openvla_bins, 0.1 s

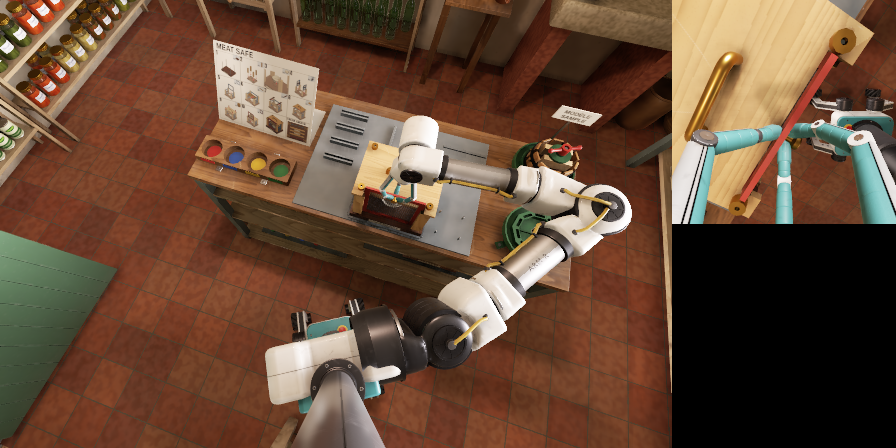R 185 -86 950, 0 36 93, -30 89 -34, 6, tips 0 -8 199, 8 5 199, -8 5 199. Base. Camera 1070, 0 -36 -93

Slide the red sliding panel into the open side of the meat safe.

128 128 128 128 128 128 0 128 115 133 142 138 136 113 139 137 128 128 128
